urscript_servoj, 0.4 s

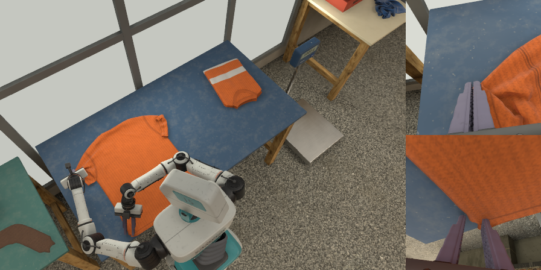R joints 76 -15 -87 73 -77 70 127, 258 258 19, -42 39 -82, -69 -73 1, 28. L joints 56 36 -41 70 -138 64 18, 729 334 30, 66 -2 -75, -3 -100 0, 2. Torso joints 271. Base. Camera -229 217 1684, 37 -32 -87, -62 -79 3
servoj([1.3224, -0.2610, -1.5210, 1.2807, -1.3508, 1.2210, 2.2137]) # right
rq_move(199) # right
servoj([0.9775, 0.6276, -0.7091, 1.2248, -2.4037, 1.1128, 0.3088]) # left
rq_move(250) # left
set_torso([0.271])
set_base([0.000, 0.000, 0.0000])

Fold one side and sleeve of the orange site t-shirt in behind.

servoj([1.3222, -0.2604, -1.5220, 1.2797, -1.3525, 1.2207, 2.2116]) # right
rq_move(222) # right
servoj([0.9779, 0.6274, -0.7090, 1.2239, -2.4031, 1.1128, 0.3078]) # left
rq_move(255) # left
